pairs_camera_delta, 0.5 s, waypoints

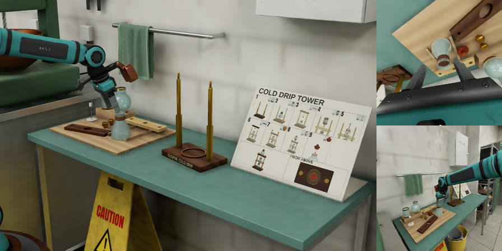R -295 -72 1950, 29 83 47, -55 -26 80, 68. Camera 1466, 0 -95 -31

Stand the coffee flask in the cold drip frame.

position x=+22 y=+29 z=+39
